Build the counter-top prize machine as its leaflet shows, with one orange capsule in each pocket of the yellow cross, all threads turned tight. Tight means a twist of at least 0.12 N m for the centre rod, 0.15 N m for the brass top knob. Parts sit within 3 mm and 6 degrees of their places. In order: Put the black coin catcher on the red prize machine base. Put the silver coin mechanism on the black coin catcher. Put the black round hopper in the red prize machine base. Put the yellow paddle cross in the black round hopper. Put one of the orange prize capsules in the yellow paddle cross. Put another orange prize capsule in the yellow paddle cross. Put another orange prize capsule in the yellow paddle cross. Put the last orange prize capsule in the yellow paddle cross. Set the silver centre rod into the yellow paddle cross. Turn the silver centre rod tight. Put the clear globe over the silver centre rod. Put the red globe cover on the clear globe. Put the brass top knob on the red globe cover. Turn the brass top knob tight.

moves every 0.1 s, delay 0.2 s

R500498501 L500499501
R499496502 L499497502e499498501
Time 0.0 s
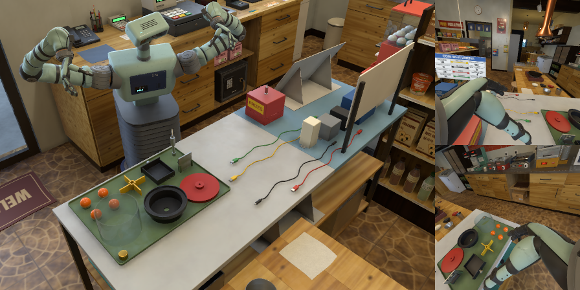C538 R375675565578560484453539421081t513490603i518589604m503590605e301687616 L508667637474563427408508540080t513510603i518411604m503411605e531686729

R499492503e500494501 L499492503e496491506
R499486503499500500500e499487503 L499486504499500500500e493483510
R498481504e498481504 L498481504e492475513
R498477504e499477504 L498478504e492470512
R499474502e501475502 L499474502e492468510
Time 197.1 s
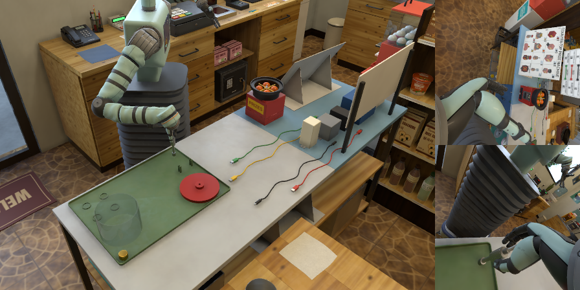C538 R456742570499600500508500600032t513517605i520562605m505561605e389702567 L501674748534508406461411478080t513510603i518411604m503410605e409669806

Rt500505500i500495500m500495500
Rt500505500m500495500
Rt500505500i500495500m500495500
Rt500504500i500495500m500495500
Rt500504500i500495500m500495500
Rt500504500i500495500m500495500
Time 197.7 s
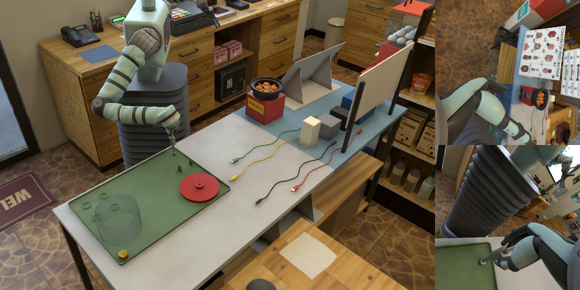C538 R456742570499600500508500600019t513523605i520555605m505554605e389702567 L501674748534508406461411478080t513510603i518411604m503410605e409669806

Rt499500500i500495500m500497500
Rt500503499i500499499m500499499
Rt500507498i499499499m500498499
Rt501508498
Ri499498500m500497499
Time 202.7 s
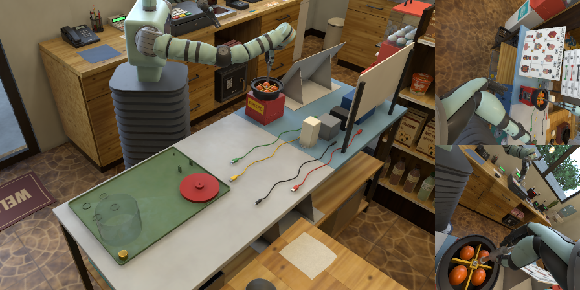C538 R566693653500600500474500597014t513525605i520552605m505552605e509664606 L502675748534508406461411478080t513510603i518411604m503410605e409669806

hold
hold
Rt501506498
hold
hold
hold
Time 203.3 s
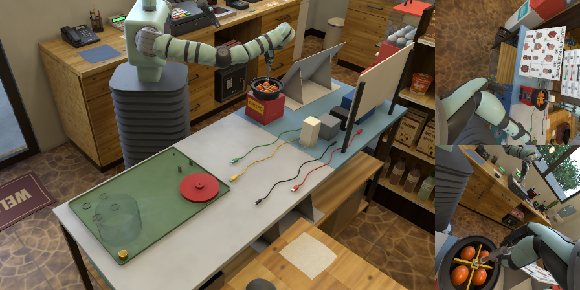C538 R566693652500600500474500597014t513525605i520552605m505552605e509664605 L502675748534508406461411478080t513510603i518411604m503410605e409669806

hold
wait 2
R499500499
R498502499
R498505499501500499500
R499506498
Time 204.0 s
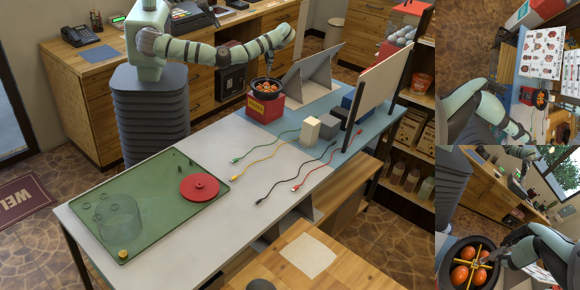C538 R566693652500600500474500597014t513525604i520552605m505552605e509665605 L502675748534508406461411478080t513510603i518411604m503410605e409669806

R499504498
R498502499501500500500
hold
hold
hold
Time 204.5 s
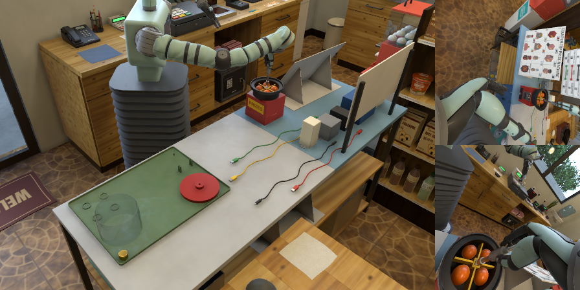C538 R566696652501600502474499597014t514525604i520552605m505552605e508667604 L502675748534508406461411478080t513510603i518411604m503410605e409669806

hold
hold
R499497499
R499496500500500499500
R498498500
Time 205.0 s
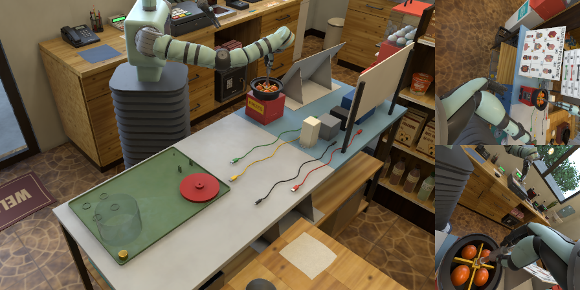C538 R566696652501600502475498597014t513525604i520552605m505552605e508667604 L502675748534508406461411478080t513510603i518411604m503410605e409669806

hold
hold
hold
R499499499
hold
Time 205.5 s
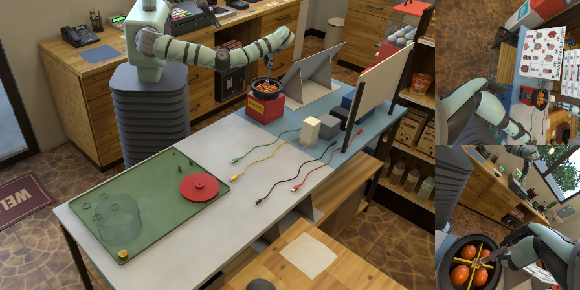C538 R566696653501600502475499597014t513525604i520552605m505552605e508667604 L502675748534508406461411478080t513510603i518411604m503410605e409669806

hold
hold
hold
R498499498501500499500
hold
R499500498501500500500
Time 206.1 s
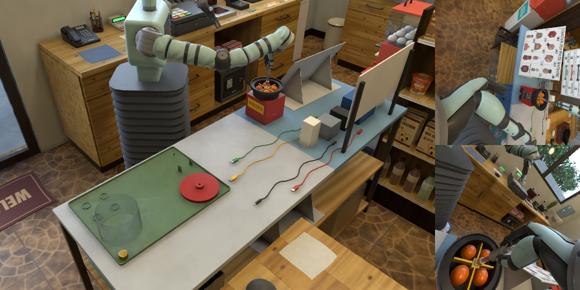C538 R566697653502600502475498597014t514525604i520552605m505552605e508668603 L502675748534508406461411478080t513510603i518411604m503410605e409669806

R499500499
R498500500t500505499m500496498
R498501499
R499502499
R499503499
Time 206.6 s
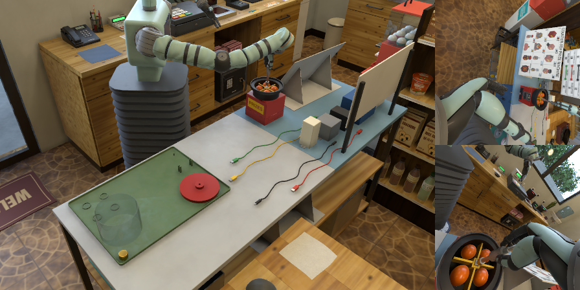C538 R566698652502600503474498597014t513525604i520552605m505551605e508669603 L502675748534508406461411478080t513510603i518411604m503410605e409669806

R498503499
R498501499
hold
hold
hold
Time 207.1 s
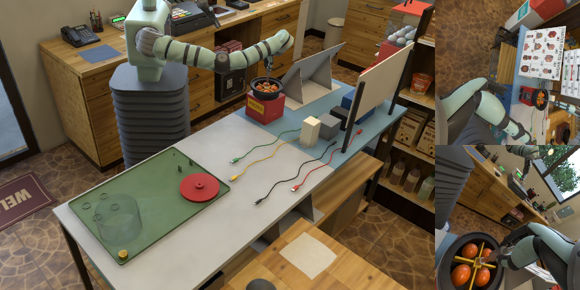C538 R566700653502600503475498597014t513525604i520552605m505551605e508670604 L502675748534508406461411478080t513510603i518411604m503410605e409669806

R499499498
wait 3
R499499499498503501500t500507498m500496498
R499499499497507502500t501512497i499495499m500494497
R498499498498516501500t501514496i499494498m499493497
R498499498499525500500
R499499498500536500500e488519473
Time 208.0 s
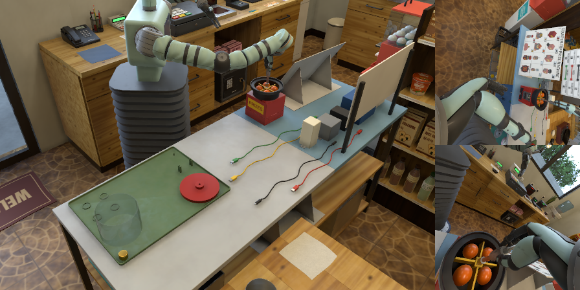C538 R566700653500600500487500599013t513526604i520552605m505551605e507671601 L502675748534508406461411478080t513510603i518411604m503410605e409669806

R499499498501545500500m500492497
R499499498501548500500
R499499499500548500500
R498499499500549500500e495501489
R498499499501549499500
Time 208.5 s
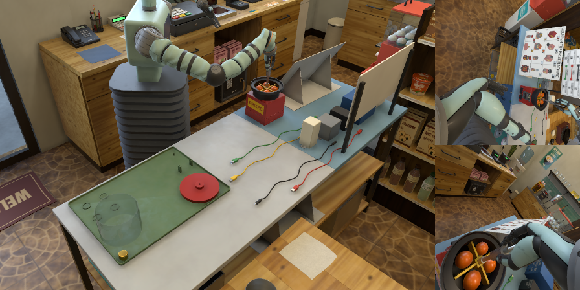C538 R566700652499600499563501577013t513526604i520552605m505551605e501677587 L501675748534508406461411478080t513510603i518411604m503410605e409669806

R499499499501549499500
R499499499500549500500
R499499499500549500500
R499499499500549500500
R499499499499549500500
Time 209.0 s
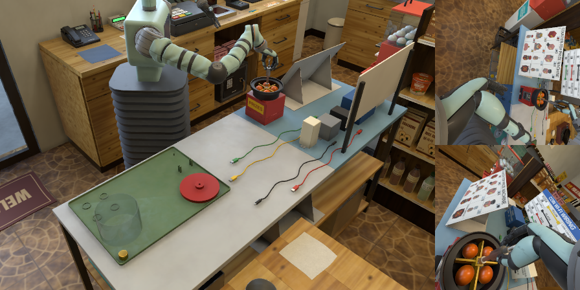C538 R566700652499600501600501495013t513526604i520552605m505551605e504673591 L501675748534508406461411478080t513510603i518411604m503410605e409669806

R499498499499547500500
R499498499499536499500
R499499498499523499500t500510497i499495499m500495498
R499500498499509500500t500503499i500499499m500498499
R499502498499497501500t501500500i500501500m500501500
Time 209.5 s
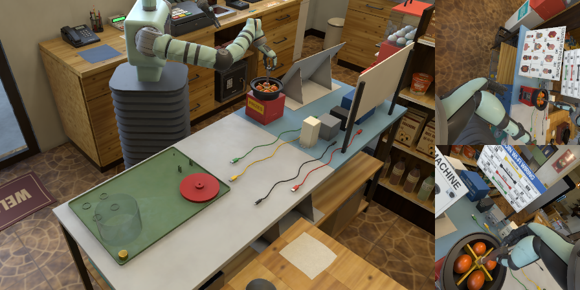C538 R566700652501600501571500429013t513526604i520551605m505551605e509667606 L502675748534508406461411478080t513510603i518411604m503410605e409669806

R498502498500485501500t500499500i500502500m500502500
R498501499500475500500t500499500i500502500m500502500
R499500499500464500500t500498500i500502500m500502500
R499499499501455500500m500502500
R499498499501451500500m500502500
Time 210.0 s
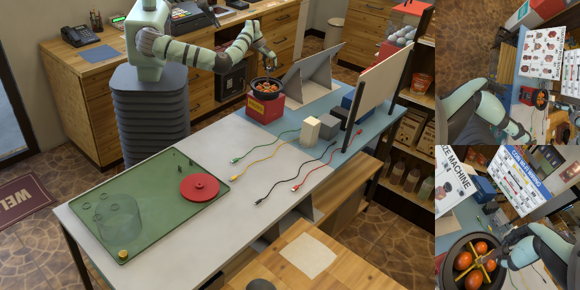C538 R566701652499600500591500458018t513523605i521554605m505553605e506672599 L502675748534508406461411478080t513510603i518411604m503410605e409669806

R499498499500451500500m500502500
R499498498501451500500i500501500
R499498499501451500500t499500500
R499498499501451500500
R499499498501451500500
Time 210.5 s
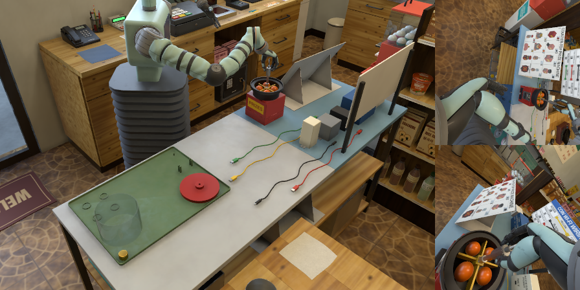C538 R566701652500600499588501548021t513522605i521556605m505556605e501676586 L501675748534508406461411478080t513510603i518411604m503410605e409669806

R500498499501451500500
R500498499501451501500
R499498500501451501500
R499498500501453500500t500503500i499498500m501498500
R498498500500464499500t500506500i499496500m501496500
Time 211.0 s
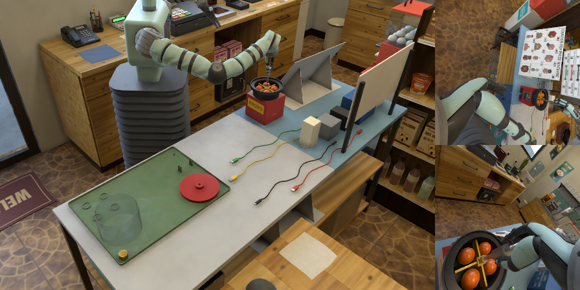C538 R566701652499600500513500599021t513522605i521556605m505556605e504674594 L502675748534508406461411478080t513510603i518411604m503410605e409669806

R498498500500478499500m500496500
Rt500501500i500496500m500495500
R498498498499503500500t500503499i500501500m499500500
R499499498499515500500t500508498i500499500m500498499
R499499498500526500500t501513496i499496499m500496498
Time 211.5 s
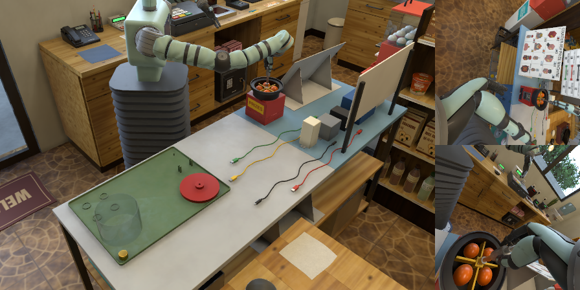C538 R566701653500600500479500598016t513524605i520553605m505553606e508669603 L502675748534508406461411478080t513510603i518411604m503410605e409669806

R499498498500537500500t502515495i499494498m500494497
R498498499500544500500m500493497e486515470
R498498499500548500500i499493498
R499498499501549499500t502513496
R499498499501549499500
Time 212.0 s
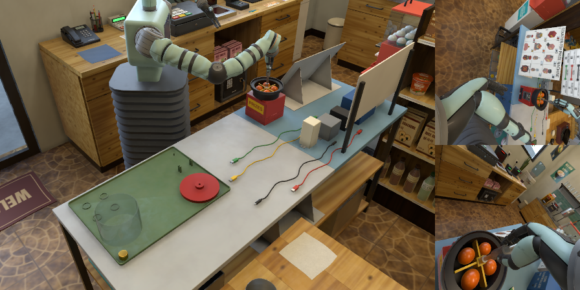C538 R566701652499600499548502588013t512527604i520553605m506553605e502676588 L502675748534508406461411478080t513510603i518411604m503410605e408669806

R498498499500548500500e501496498
R499498500500548500500
R499498500501549500500
R499498499500549500500
R499498499499550500500
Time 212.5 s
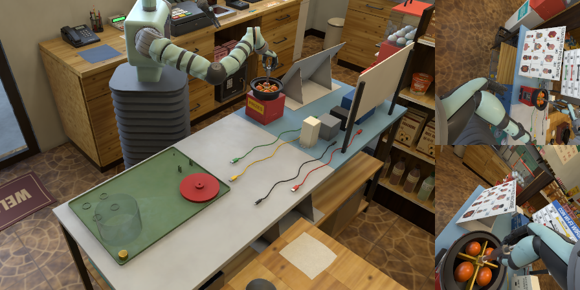C538 R566701652499600500599501514013t512527604i520553605m506552605e503673588 L502675748534508406461411478080t513510603i518411604m503410605e409669806

R499498499499549500500
R499498499499547500500
R499498498499536500500
R500498498499523500500
R499497498499512500500
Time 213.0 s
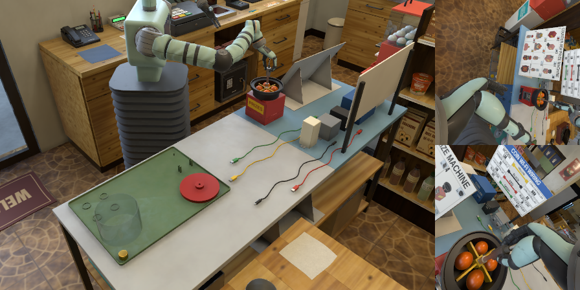C538 R566701653500600501576501435013t512527604i520553605m506552605e509666604 L502675748534508406461411478080t513510603i518411604m503410605e409669806

hold
hold
hold
R499498498500497500500t502511497i499495498m499496498
R499498498500493500500t501504499i500498499m500498499
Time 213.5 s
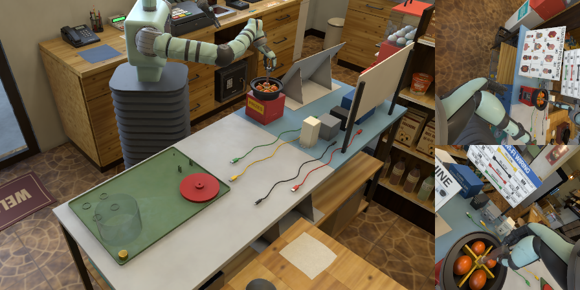C538 R566701653500600500568500427013t512526604i520552605m506552605e509664606 L502675748534508406461411478080t513510603i518411604m503410605e409669806

R499498498500484500500t500499500i500501500m500501500
R499498499500475500500i500501500
R499498499500464501500t499499500i500502500m500503500
R499499498501455501500t499498500i500503500m500503500
R499499498501452500500
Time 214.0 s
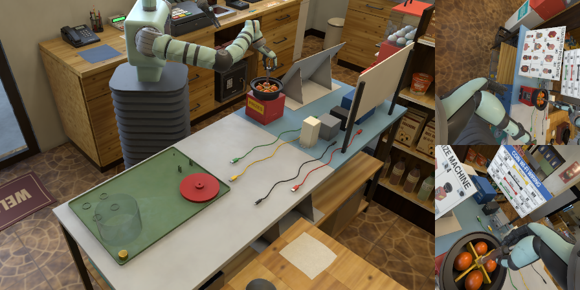C538 R566701652499600499591500458017t513524605i520554605m506554605e507669598 L502675748534508406461411478080t513510603i518411604m503410605e409669806

R499499499501451500500i500501500
R498499499501451500500
R498499499501451500500
R499499499501451500500
R500499499501451500500
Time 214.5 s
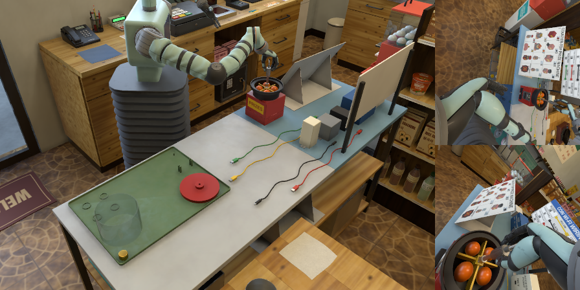C538 R565701652499600499588501548021t512523605i520556605m506556605e501675585 L502675748534508406461411478080t513510603i518411604m503410605e409670806

R499498500501451501500e505503515
R499498500501451501500
R499499500501451500500
R499499500501453499500t500504500i500498500m500498500
R499498500500464499500t500507499i500496500m500495500
